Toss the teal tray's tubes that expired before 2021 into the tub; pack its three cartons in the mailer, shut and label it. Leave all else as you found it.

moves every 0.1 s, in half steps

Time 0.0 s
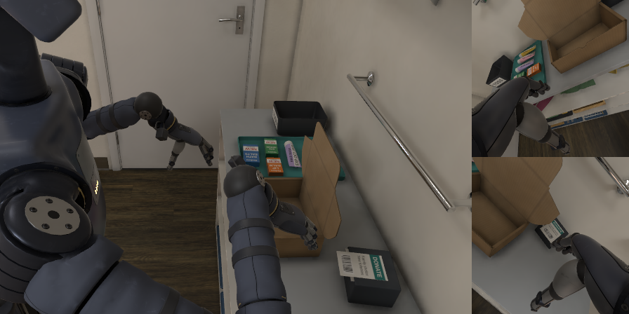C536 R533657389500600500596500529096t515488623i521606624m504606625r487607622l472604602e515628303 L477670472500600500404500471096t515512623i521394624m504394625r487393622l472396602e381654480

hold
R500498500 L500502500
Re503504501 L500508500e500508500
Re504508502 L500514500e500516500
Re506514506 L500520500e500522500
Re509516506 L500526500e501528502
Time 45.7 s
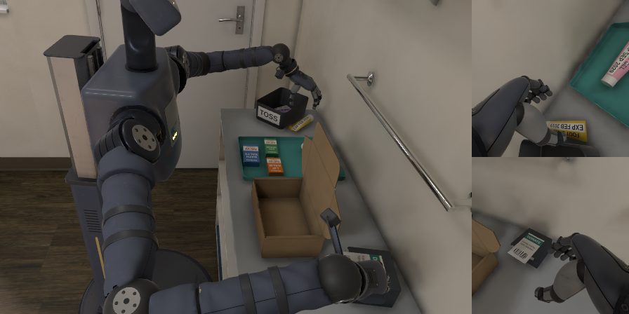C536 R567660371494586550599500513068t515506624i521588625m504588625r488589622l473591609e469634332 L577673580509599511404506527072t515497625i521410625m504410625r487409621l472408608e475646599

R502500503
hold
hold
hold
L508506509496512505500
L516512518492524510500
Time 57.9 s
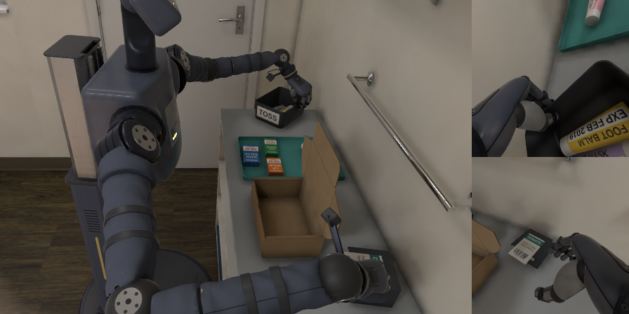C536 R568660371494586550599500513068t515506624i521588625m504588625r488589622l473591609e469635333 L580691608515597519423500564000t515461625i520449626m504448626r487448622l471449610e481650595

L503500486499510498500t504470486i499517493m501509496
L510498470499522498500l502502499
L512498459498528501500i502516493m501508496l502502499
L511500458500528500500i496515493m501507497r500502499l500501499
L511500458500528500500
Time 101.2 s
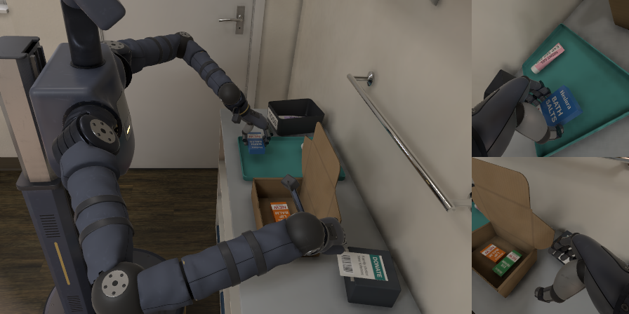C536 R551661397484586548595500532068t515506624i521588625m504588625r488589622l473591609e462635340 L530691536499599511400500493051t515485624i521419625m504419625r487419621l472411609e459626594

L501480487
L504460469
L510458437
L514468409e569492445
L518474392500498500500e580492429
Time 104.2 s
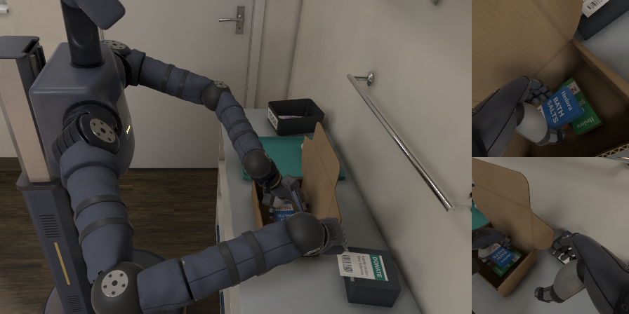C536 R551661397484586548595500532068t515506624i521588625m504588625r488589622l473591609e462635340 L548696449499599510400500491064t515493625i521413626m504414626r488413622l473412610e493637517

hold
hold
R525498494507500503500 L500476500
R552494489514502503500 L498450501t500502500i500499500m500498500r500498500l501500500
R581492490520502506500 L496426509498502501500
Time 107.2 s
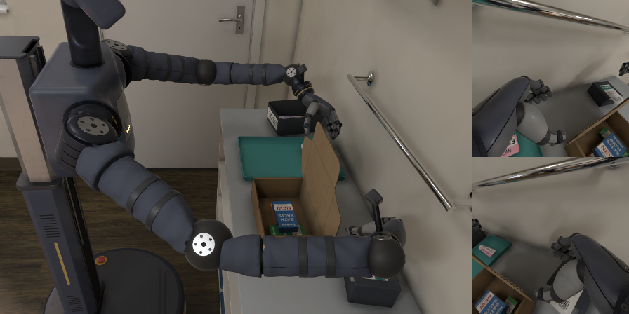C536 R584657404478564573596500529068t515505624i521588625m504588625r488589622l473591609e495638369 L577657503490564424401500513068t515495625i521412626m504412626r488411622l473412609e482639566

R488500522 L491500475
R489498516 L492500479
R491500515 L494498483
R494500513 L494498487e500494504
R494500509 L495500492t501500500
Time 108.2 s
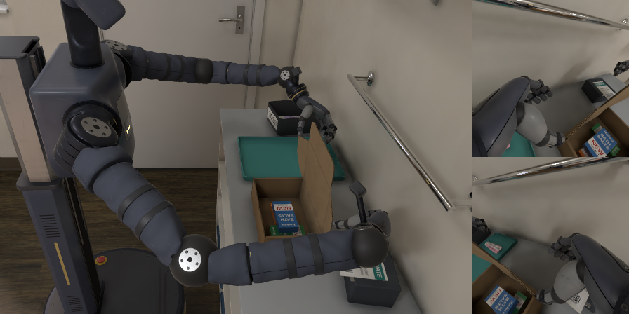C536 R577657409477565573595500530071t511503624i521588625m504588625r488589622l473591609e489643363 L570657497489564424401500514071t512497624i521412626m504412626r488411622l473412609e480640569

R466504510t507506501 L466504483500502500500t507494501
R462504514502498499500t508506501 L462504481500502500500
R459504521503496501500 L461504475498504501500t508494500
R458506524501496502500t508506500e470506474 L462506469t508495500
R461504529500496500500 L466504465500504500500
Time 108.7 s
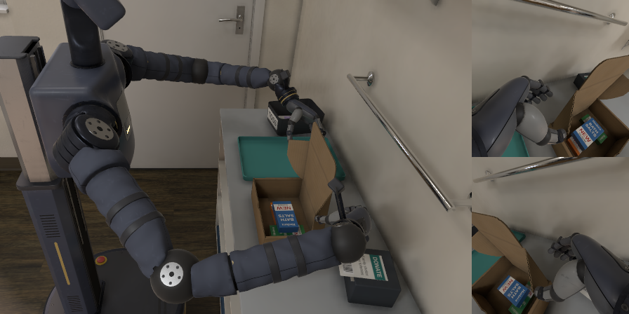C536 R567658413474565572594500534066t517508625i521588625m504588625r488589622l473591609e481646357 L561658491486564425402500517066t517492624i521412626m504412626r488411622l473412609e476642573

R465502531 L469502462499504498500
R473500536500496500500t503501500 L476500458500504500500t503499500
R479500539500496500500t502499500 L483500458500504500500t502500500
R487498539501496502500t502498500 L492498460500504500500t501501500
R489498535t501498500 L497498464t500501500e512494485
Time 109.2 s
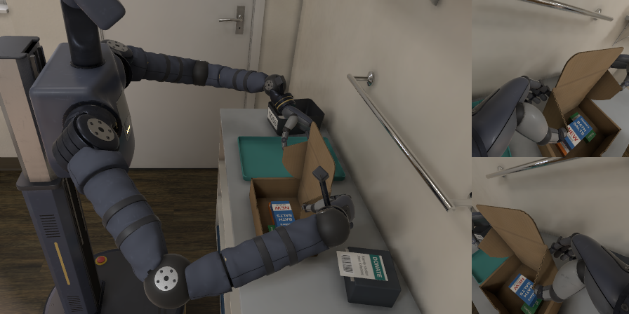C536 R561658422471564571593500537066t518508624i521588625m504588625r488589622l473591609e479647355 L556658481484564425402500522065t518492624i521412626m504412626r488411622l473412609e477643571

R491500527501498497500t501498500 L496498472499502498500t500502500e510494489
R493502519t500498500 L496500479t499502500
R496500512 L497500488
Rt500499500 L500500496t500502500
R500500500t500499500 Lt500501500
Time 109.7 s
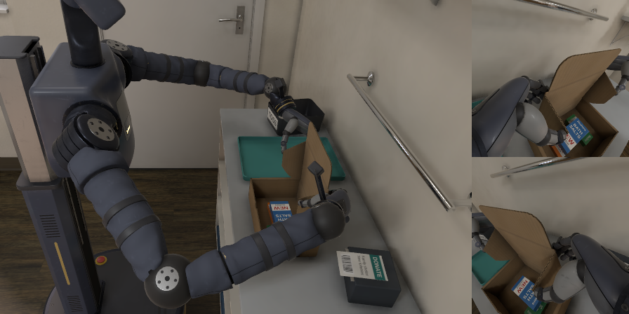C536 R560658426472565571592499538068t516505624i521588625m504588625r488589622l473591609e479648356 L556658477483564425403501522068t516495624i521412626m504412626r488411622l473412609e479642569

hold
R497500499501500497500 L496500500501500497500
R480504498501500490500 L481504500501500490500
R463508497502500480500t500500501 L466508498502500480500
R456510497502500473500 L457512496504500472500
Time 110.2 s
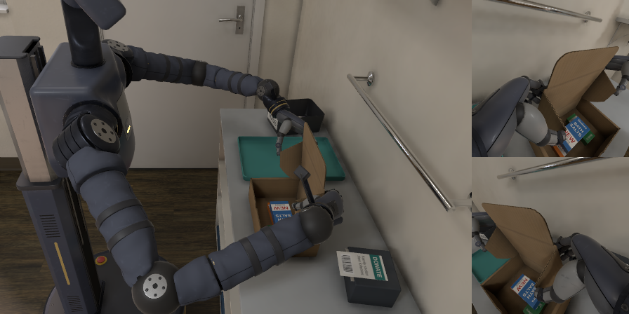C536 R555659425478567571592489538070t515504625i521589625m504588625r488589622l473591609e474649352 L551659477490567426403511523068t515495624i521412626m504412626r488411622l473412609e476643572

R458512498503500467500t500501500 L459514495503500467500
R464518499504500465500i500498500r500497500l500498500 L463518497502500466500
R466522498504500465500t500512500i500493500m500497500r500494500l500495500 L465522496502500466500
R466526498504500465500t501522499i500487500m500494499 L465526496503502463500
R467528500503500463500t500523499i500486500e443524488 L466528495503502463500t500499501i500503500
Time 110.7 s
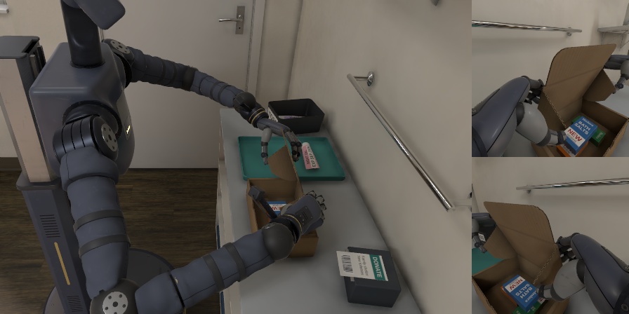C536 R546664425502568573583458537055t515515625i521586625m504584625r488584622l473586609e457653345 L542665476513568428412542524070t515496624i521410625m504412626r488411622l473412609e466652579

R468532501503498463500t501514499m500494500r500497500l500498500 L470530497503500463500
R471536499502498466500t501505499i500488499m500493500r500491500l500491500 L473532498502500466500
R476540499504500472500t501500499i500490499m500494500r500490500l500490500 L477536498503500470500m500501500r500503500l499500500
R480542498502500477500t501498500i499492500m500496500 L482536497502500477500t500492500i500504500m500502499r500506500l499504500
R487542499t500497500i499495500m500499500 L489534497500500488500
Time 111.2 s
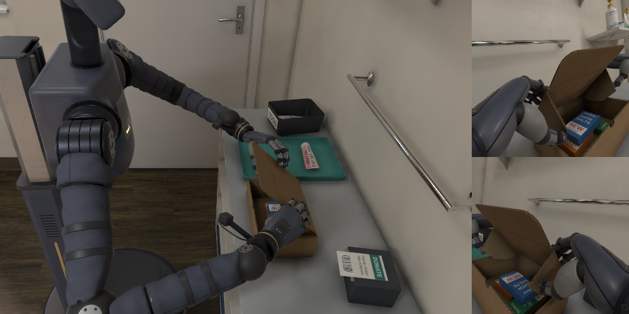C536 R540673424520563575568436536045t515519624i521579625m504578625r488575622l473575609e444666349 L536674476531564430427563526066t514495625i521414625m504413625r488415622l472414609e454667577

R493538500t501497500i499497500r500499500 L496530498r500497500l500500501
R498524501t501497500i500499500 L500518500t501501499i500497500m500498500l500494500
L500506500t501503500
Rt501498500r500499500
Lt502502500
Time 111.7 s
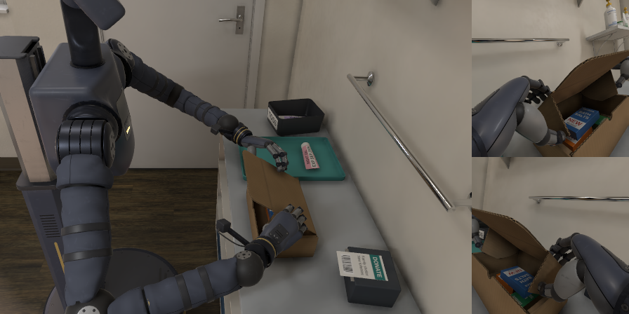C536 R540676424520563575568436536049t514515624i521579625m504579625r488576622l472575609e442669351 L536677476531563429427564525068t514495624i521412625m504412625r488411622l472409609e452669577

Rt501499501
hold
Rr500499500 Lt503504500i500495500m500495500r500496500l500496499
Rt501497500i500503500m500503500r500503500l500505501 Lt503505500r500495500
Rt501492500i500509500m500509500r500509500l500512501 Lt503506500l500497499
Rt501489500i500512500m500512500r500510501l500517499 Li500498500
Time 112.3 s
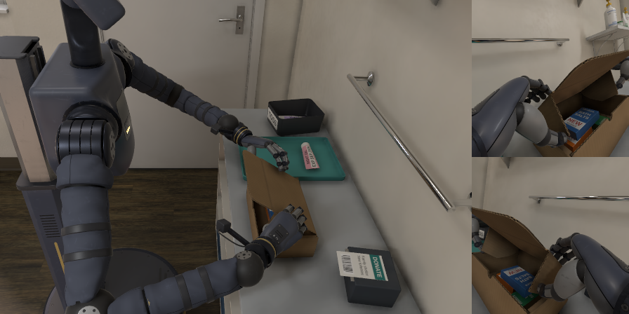C536 R540676424520564575568436536056t514511624i521582625m504582625r488580622l472581610e442669351 L536677475531564429427564525077t516499624i521408625m504407625r488407622l472407608e452669577

R499502503500500500500t501490500i500510500m500510500r500510500 Lt501504500
Rt501492500i500506500m500506500r500511499l500506498
Rm500502500r500509498 Lt499502500
Rt501497500r500504499 Lt498501500
R499502498498500501500i500499500r500499500 L500500504
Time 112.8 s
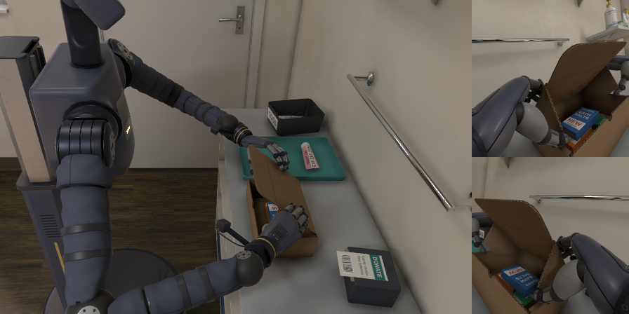C536 R540677424520563575568436536077t516501625i521594625m504592625r488595621l472594608e442669351 L536677475531563429427563525080t518501625i521406625m504407625r488406622l472405607e452669576

R490502495488496503500t500504500i500497500m500498500 L502492522t497501499i499501500
R479502492474494504500t499513500i500493500m500496500r500493500l500496502 L502476541502496499500t497497500i499503500m500501500
R480500494468492506500t499520500i499488501m500493500r500494500 L497450552508484495500t497500499i500501500m500500501
R485502495468492506500t499515500i499489501m500494500 L486426546515474493500e466520502
R491506494468492506500t501507499m500494500r500495500l500495500 L464410518520464490500i500499500m500499500e478542472
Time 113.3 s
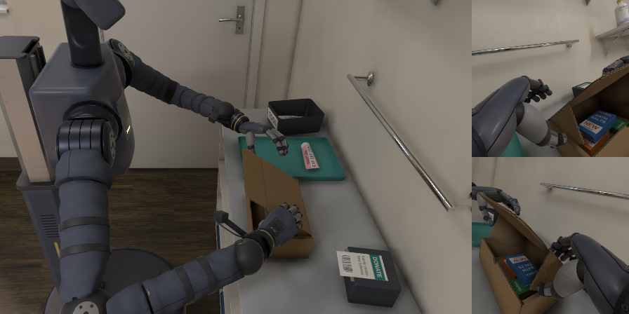C536 R536677423514578561568448552057t515516625i521589626m504588625r488588621l472590609e445656343 L535667486540566437426564521077t515499624i521408625m504407626r488406622l472405607e447668580

R491512494470492505500t500500499i500492500m500494500r500492500l501492500 L448404488525456487500t500495500i500504500m500504500r500504500l500504501e508556434
R491516494472490504500t500499500i500492500m500494500r500491500l500492500 L441410462525450487500t500493501i500505500r500505500l500504502e544560393
R491518494473490503500t499485500i500504499m500506500r500508500l500506499 L441422440523450488500t500493501i500505500m500505500r500505500l500504501
R494516494475490501500t500485500i500508499m500508500r500512500l500509499 L448446412523454488500t500494500i500505500m500505500r500505500l500508501
R500512496476490499500t500497500i500499500m500499501r500501500l500502500 L456470388522458491500t500497500i500505500m500505500r500505500e572516306
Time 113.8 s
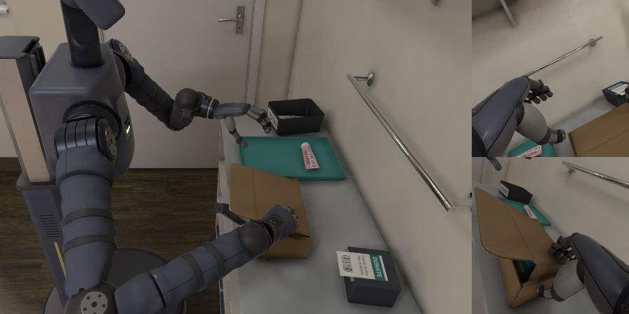C536 R533681420507592539564465569069t515507625i521590625m504591625r488589622l472589609e450647340 L521646475567570475428570504065t515492625i521413625m504412625r488412622l472412609e458682549

R511492498482488497500i500493501m500493501r500494500 L463488380519464493500t500497500i500505500m500505500r500505500l500506500e556494321
R525470499492486498500i500490500m499489500 L469498383516468492500t500496500i500505500m500505500r500505500l500505500e554466353
R549450503493478497500i500493500l500498500 L478502405515476493500i500505500m500505500r500505500l500505500e550452395
R572444509492470495500i500495500 L484502432511484495500t500497500i500505500m500505500r500505500l500505500e540454428
R590458524492466495500i500498500m501500500 L492502465505492497500t500496500i500505500m500505500r500505500l500505500e521474461
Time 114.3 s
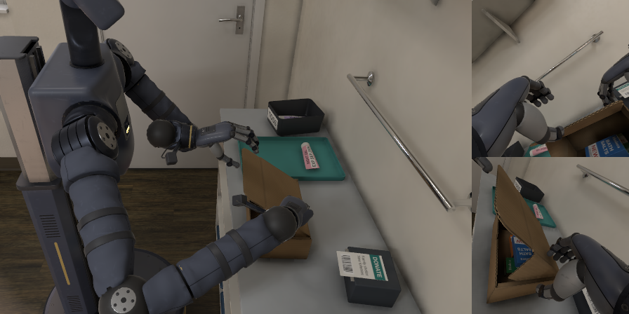C536 R543673420504595530549472583055t515511625i521581625m503581625r488583622l472585609e464651348 L514645449574567505433574495052t515487625i521421625m504420626r488420622l472422609e472674514

R599482537492466495500i500501500 L498500489500498500500t500496500i500505500m500505500r500505500l500505500e508490486
R601496545491466494500i500502500m500501500 L500500500t500496500i500505500m500506500r500505500l500505500
R599502549491464494500 Lt500496500i500505500m500506500r500505500l500505500
R577518563491464494500 Lt500495500i500505500m500506500r500505500l500505500
R549538578491464494500 Lt500495500i500505500m500506500r500505500l500505500
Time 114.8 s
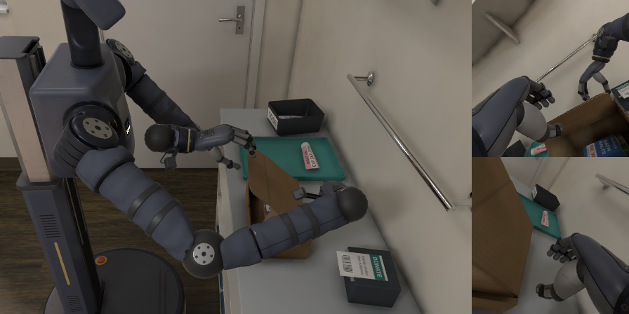C536 R568672433499597524516477596056t515511625i521582625m504582625r488583622l472584609e495649376 L514645448574567505433574495037t515481625i521429625m504429626r488428622l472430609e473673513

R519552583491470494500 Lt500495500i500505500m500506500r500505500l500505500
R498552579493476493500 Lt500495500i500505500m500506500r500505500l501505500
R490546563494482494500 Lt500495500i500505500m500506500r500505500l501506500
R490534544496486498500 Lt500494500i500505500m500506500r500505500l500505500
R494518525 Lt500494500i500505500m500506500r500505500l500505500
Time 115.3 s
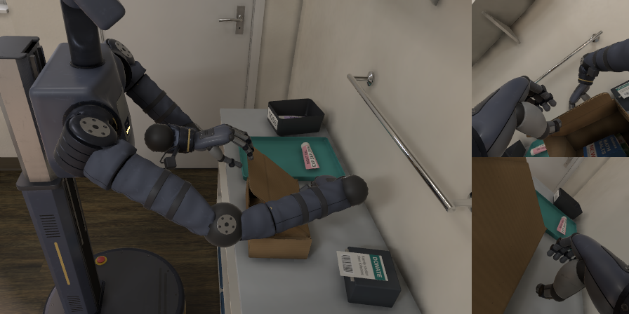C536 R569685451499598517493482598056t515511625i521582625m504582625r488583622l472584609e502649394 L514645448574567505433574495021t515474625i521437625m504438626r488436622l473438609e473673513

Lt500494500i500505500m500506500r500505500l500505500
Lt500494500i500505500m500506500r500505500l500505500
Lt500494500i500506500m500506500r500505500l500505500
Lt500494500i500506500m500506500r500505500l500505500
R500500500 Lt500494500i500506500r500505500l500503500
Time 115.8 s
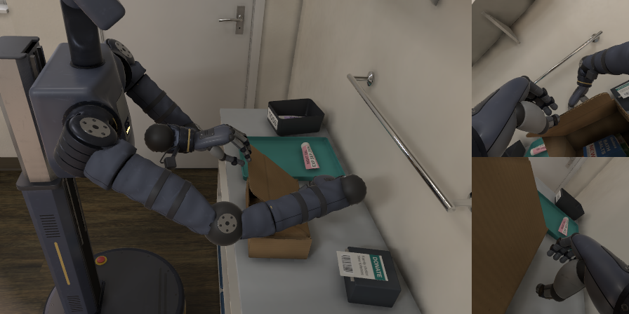C536 R569686452499598517493483598056t515511625i521582625m504582625r488583622l472584609e502649394 L514645448574567505433574495004t515465625i521445626m504448626r488443622l472446609e473673513

Lt500494500i500505500r500505500
R492506495500502500500 L500506504502506499500t500494499m500501499r500504500
R482512490500506500500 L501514509500512500500t500495498i500504498m500501499e507498538
R478514488500508500500 L500512507500510500500t501491497i500506498m500502499
R479512489500508500500e479516463 L499504503t501486495i499508497m500503499
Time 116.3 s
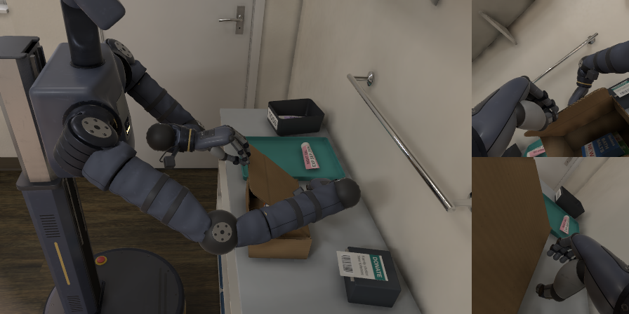C536 R566688450499598517496483598056t515511625i521582625m504582625r488583622l472584609e499653390 L514647449574567501433574499000t515459624i521449626m504450625r488449622l472447609e474673518

R487508494 Lt500495499i499503499m500501500
Lt500497499
Lt501498500i500503499
L501500502t501498499m500500499
hold
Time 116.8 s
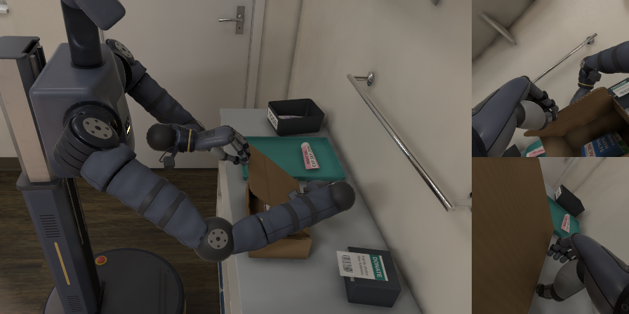C536 R565689450500598517498483598056t515511625i521582625m504582625r488583622l472584609e497654387 L514648449574567501433575499000t515459624i521448626m504450625r488449622l472447609e474673518

hold
R499500498500502500500 L507506500t501496499e505494508
R496500498 L511512503500502500500e509490518
L504516502499502503500e508492516
L494522501500500504500t501493498i499506498m500504500r500504500l500504500e504496510
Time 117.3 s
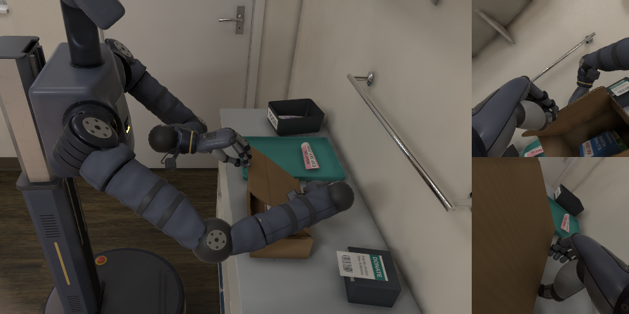C536 R564689449500598517500483598056t515511625i521582625m504582625r488583622l472584609e497654386 L515650449574567500433574500000t515458624i521448626m504451624r488449622l472447609e475672521

R500500500500500500500 L489534502500500507500t501492497i499507497m500504500e495506508
L488542500501500509500t501491497m500504500e488514507
L491548501501500509500t501490496i500507497e484518508
Ri501500500 L498550501501498509500t501493498i500505499m501501500
L504550502500498507500
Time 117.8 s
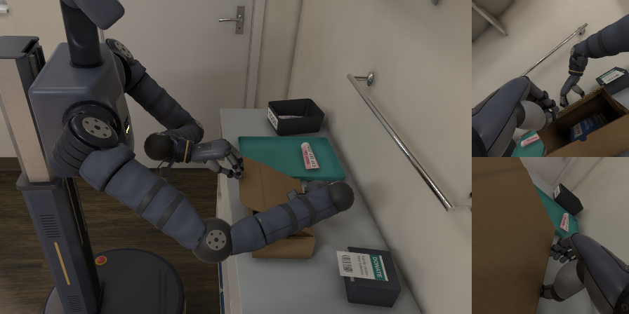C536 R565688449500598517500483598056t513512625i519583625m504582625r488583622l472584609e497654386 L511660449569572500428569500000t515459624i522450625m504453625r488453622l472451609e472675522

L512548504500500504500
L519548504500500504500
Rt504499500i505499500 L526546505
Rt506499500 L534548505502498499500e484514520
Rt506499500i506499500 L536544506501498497500
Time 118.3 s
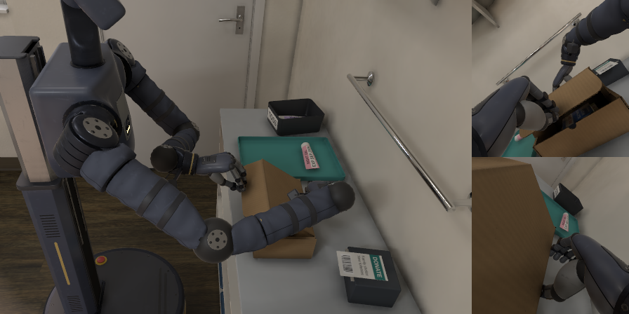C536 R565689449500599517500483599056t515511624i520583625m504582625r488583622l472584609e497654386 L515671449568574500426568500000t515461625i521451625m505453625r488453622l472451609e468679525

Rt504499500i504499500 L535536504500498496500t501490496m500502499l500499500
R494500501 L537530503500500493500t501488496i499505498l501500500
L537526503t501491497i499502499m500498500r500496500l500497500
Rt501500500i502499500 L532516501500500496500t502489496i499503498m500499499l500497500
L498498501500500500500t502487496i499504498m500500499r500497500l500497500
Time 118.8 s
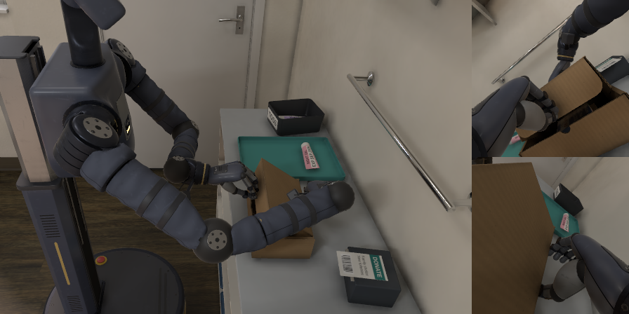C536 R565689449500598517500483598056t517511624i522582625m504582625r488583622l472584609e497654386 L523677449571571500429571500000t514459624i521451625m505451625r488449622l472448609e467679528

L463478502t502485495i499506498m500502499e500502493
Rt499500500i501499500 L449458501t502485495i499507498e503498486
Rt498500500 L458446500i500508497e506494480
Ri500499500 L481438500t502491496i500503498m500500499r500498500l500498500e514486477
Ri499499500 L502438499t501499499i500500499m500497500r500497500l500497500e521480477
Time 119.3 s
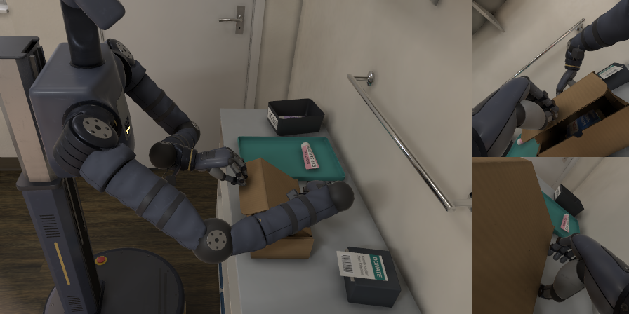C536 R564689449500598517500483598056t516511624i523582625m504582625r488583622l472584609e497654386 L514664449570571500429570500000t514457624i521448626m504450625r488448622l473446609e469678525

L512458500t500510500i500490501m500491501r500492500l500493500e523478488
L514486500t500507501i500495500m500494501r500496500l500495500e519482500
Ri499500500 L514506500t500512501i500490500m500490500r500491500l500494500e509490506
Ri499501500 L513514501t500504501i500497500m500496500r500496500l500496500
L510516501499500498500t501507500i500493500m500492500r500492500l500492500
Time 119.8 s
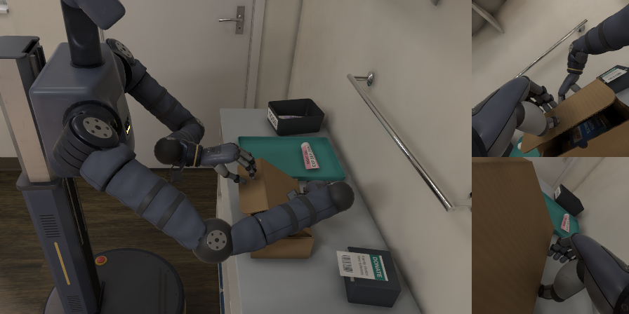C536 R564689449500598517500483598056t515511624i521582625m504582625r488583622l472584609e497654386 L517662449570571500429570500014t514468625i521439626m504439625r488439622l473438609e472675524

L510514501500500496500t501502500i500497500m500497500r500497500l500495500
L510512501500500496500t501508500i500493500m500493500r500493500l500492500
L512512500500500496500t501505500i500498500m500498500r500498500l500497500
L513510499501500494500t501511500i500493500m500493500r500493500l500493500
L513508499501500494500t501507500i500498500m500497500r500497500l500498500
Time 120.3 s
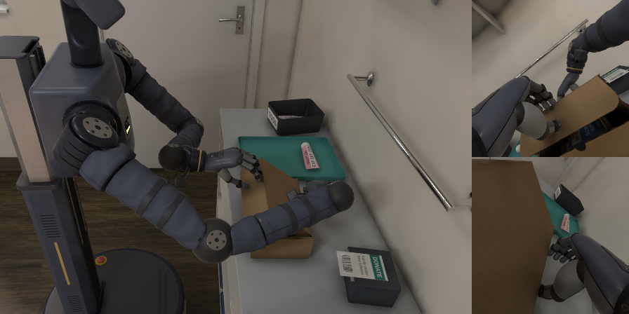C536 R564689449500598517500483598056t515511624i521582625m504582625r488583622l472584609e497654386 L520665449573568500432573500030t515476624i521431626m504431625r488431622l473428609e472675526

L513506499t501512500i500493500m500493500r500493500l500493500
L514506500t501508500i500497500m500497500r500497500l500497500
L517504501t501511500i500493500m500493500r500493500l500493500
L520504502499500503500i500496500m500496500r500496500l500496500
L524504501499500506500t501509500i500493500m500493500r500493500l500493500
